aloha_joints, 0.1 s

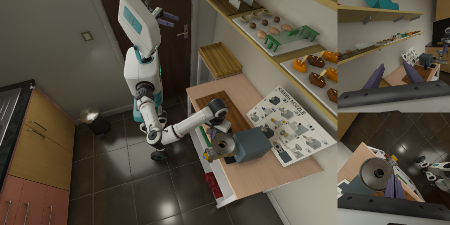R joints 120 77 -95 90 -83 112 145, 407 -491 275, 4 0 -100, -75 66 -3, 2. L joints 48 71 48 138 -67 94 33, 281 270 523, 87 -47 -17, -49 -87 -6, 69. Torso joints 398. Base. Camera 224 -867 1075, -5 57 -82, 99 -6 -10
[0.830, 1.237, 0.841, 2.417, -1.174, 1.647, 0.567, 0.54, 2.101, 1.343, -1.658, 1.568, -1.454, 1.963, 2.532, 0.02, 0.398, 0.000, 0.000, 0.000]

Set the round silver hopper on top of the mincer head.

[0.830, 1.236, 0.841, 2.417, -1.173, 1.647, 0.567, 0.54, 2.091, 1.383, -1.657, 1.645, -1.482, 1.920, 2.565, 0.00, 0.398, 0.000, 0.000, 0.000]
